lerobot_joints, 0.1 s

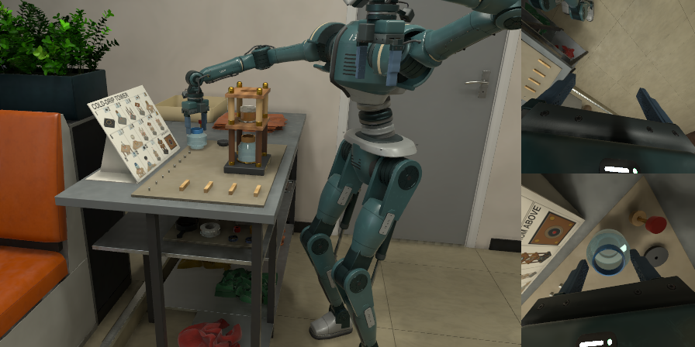R joints 71 58 -85 63 -94 76 65, 511 -478 92, 0 0 -100, -86 -50 0, 75. L joints 26 117 -6 115 122 -98 20, 290 420 413, 0 0 -100, 0 100 0, 110. Torso joints 458. Base. Camera 877 1257 534, -33 -88 -34, -94 35 2
{"right_j1.pos": 70.9, "right_j2.pos": 58.3, "right_j3.pos": -84.7, "right_j4.pos": 63.0, "right_j5.pos": -94.0, "right_j6.pos": 75.7, "right_j7.pos": 64.5, "right_grip.pos": 69, "left_j1.pos": 25.8, "left_j2.pos": 117.3, "left_j3.pos": -5.8, "left_j4.pos": 115.5, "left_j5.pos": 122.0, "left_j6.pos": -98.1, "left_j7.pos": 20.1, "left_grip.pos": 100, "t1.pos": 457.7, "forward.pos": 0.0, "left.pos": 0.0, "turn_left.pos": 0.0}

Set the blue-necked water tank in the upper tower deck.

{"right_j1.pos": 70.9, "right_j2.pos": 58.3, "right_j3.pos": -84.7, "right_j4.pos": 63.0, "right_j5.pos": -94.0, "right_j6.pos": 75.7, "right_j7.pos": 64.5, "right_grip.pos": 32, "left_j1.pos": 25.8, "left_j2.pos": 117.3, "left_j3.pos": -5.8, "left_j4.pos": 115.5, "left_j5.pos": 122.0, "left_j6.pos": -98.1, "left_j7.pos": 20.1, "left_grip.pos": 100, "t1.pos": 457.7, "forward.pos": 0.0, "left.pos": 0.1, "turn_left.pos": 0.0}
